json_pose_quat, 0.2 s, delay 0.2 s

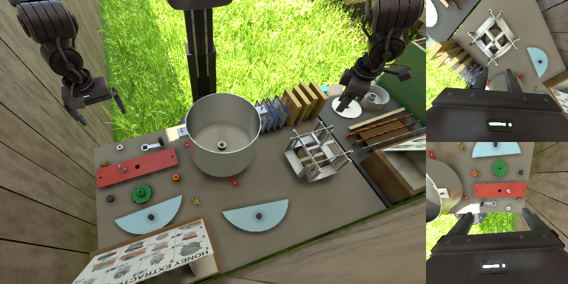R 487 -366 431, 0 0 -100, 23 -97 0, 110. L 555 392 417, 0 0 -100, 82 -58 0, 38. Base. Camera 957 -88 945, -52 7 -85, 16 99 -1
{"right": {"position": [0.487, -0.366, 0.431], "rotation": [0.000, 0.993, 0.115, -0.001], "gripper": 0.110}, "left": {"position": [0.555, 0.392, 0.417], "rotation": [0.000, -0.889, -0.459, 0.001], "gripper": 0.038}, "base": [0.000, 0.000, 0.000]}

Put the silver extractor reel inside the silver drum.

{"right": {"position": [0.487, -0.366, 0.430]}, "left": {"position": [0.559, 0.428, 0.348], "rotation": [0.001, -0.977, -0.214, -0.001]}}
